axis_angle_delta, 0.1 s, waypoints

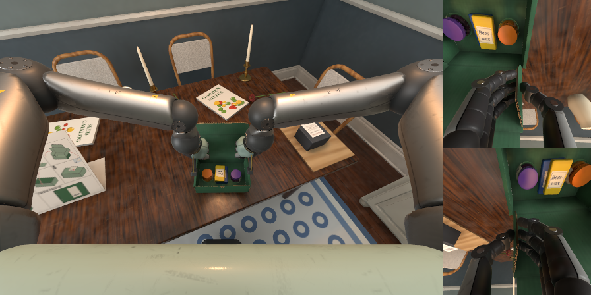R 504 -98 933, 43 1 -90, -1 100 0, 0, tips 0 -12 146, 23 9 146, 0 6 147, -23 4 146. L 501 94 931, 43 0 -90, 2 100 1, 1, tips 0 13 146, 23 -10 147, 0 -6 146, -23 -3 145. Base. Head 0 55. Camera 128 0 1499, 57 0 -82, 0 -100 0

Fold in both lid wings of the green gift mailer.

right position: -0.1 -0.2 0.0; rotation: 0.00 0.03 1.00 1.5; thumb: 0.0 0.1 -0.1; index: 0.0 -0.1 -0.1; middle: 0.0 0.1 0.0; ring: 0.0 0.4 0.1
left position: 0.0 0.3 0.1; rotation: 0.00 0.03 -1.00 2.0; gripper: 0.1; thumb: 0.0 -0.2 -0.2; index: 0.0 0.1 -0.1; middle: 0.0 -0.2 0.0; ring: 0.0 -0.2 0.1
base: 0.0 0.0 -0.1
head: 0.1 0.0
